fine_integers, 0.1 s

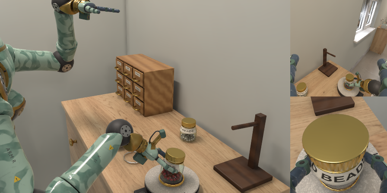R 445 -280 85, 75 -21 -63, -26 -97 2, 51, tips 0 -32 96, 0 30 97. L 385 -4 460, 58 -81 -12, -81 -59 4, 83, tips 0 50 96, 0 -49 97. Camera 107 -806 520, 42 83 -36, 89 -45 0
44530,-28035,8497,27013,-3397,12802,5118,0,-3242,9633,0,2965,9665,38516,-370,46036,17712,-8622,15356,8320,0,4966,9636,0,-4936,9670

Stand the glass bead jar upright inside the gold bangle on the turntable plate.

44946,-28133,8404,27003,-3405,12824,3645,0,100,8649,0,-1543,7371,38507,-370,46048,17700,-8623,15370,8320,0,4966,9636,0,-4936,9670
